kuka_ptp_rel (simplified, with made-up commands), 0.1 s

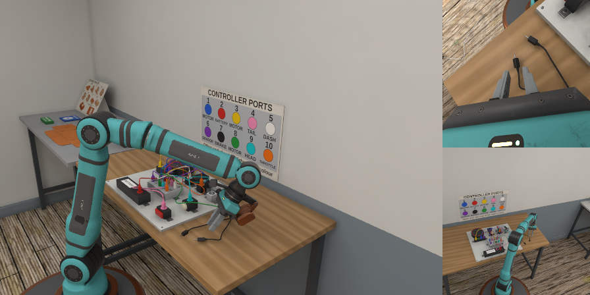R joints 58 8 99 -12 105 -21, 312 -491 65, -45 34 -83, 60 80 0, 27. Base. Camera -463 -1189 725, 72 61 -33, 66 -75 3

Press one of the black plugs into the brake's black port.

PTP_REL {A1 0.80, A2 -2.17, A3 1.46, A4 1.42, A5 -3.73, A6 -0.64}
